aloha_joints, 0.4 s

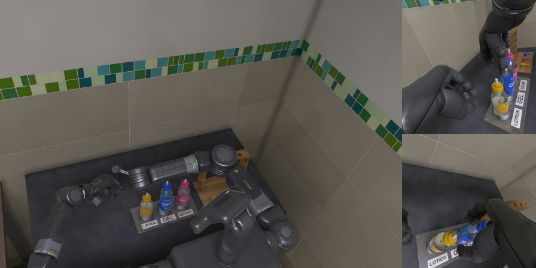R joints 99 -8 -93 81 69 -110 126, 447 88 218, 0 0 -100, 74 -67 0, 48, tips 15 15 124, 24 78 125, 6 79 126, -10 40 66, -21 39 60. L joints 52 64 -49 102 116 -51 -20, 458 204 208, -7 -51 -86, -69 65 -32, 6, tips 15 -35 125, 23 -56 126, 6 -56 125, -10 -40 66, -22 -39 59. Torso joints 352. Base. Camera -320 355 1382, 60 -36 -71, -39 -91 13
[0.912, 1.126, -0.856, 1.778, 2.027, -0.886, -0.351, 0.06, 0.015, -0.035, 0.125, 0.023, -0.056, 0.126, 0.006, -0.056, 0.125, -0.010, -0.040, 0.066, -0.022, -0.039, 0.059, 1.722, -0.140, -1.631, 1.419, 1.213, -1.925, 2.207, 0.50, 0.015, 0.015, 0.124, 0.024, 0.078, 0.125, 0.006, 0.079, 0.126, -0.010, 0.040, 0.066, -0.021, 0.039, 0.060, 0.352, 0.000, 0.000, 0.000]

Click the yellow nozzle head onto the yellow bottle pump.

[0.902, 1.149, -0.850, 1.810, 2.032, -0.873, -0.346, 0.03, 0.015, -0.038, 0.125, 0.023, -0.055, 0.126, 0.006, -0.055, 0.126, -0.010, -0.040, 0.066, -0.021, -0.039, 0.058, 1.728, -0.139, -1.625, 1.447, 1.218, -1.940, 2.231, 0.50, 0.015, 0.016, 0.124, 0.024, 0.079, 0.125, 0.006, 0.078, 0.126, -0.010, 0.041, 0.066, -0.021, 0.039, 0.060, 0.352, -0.036, 0.000, 0.002]
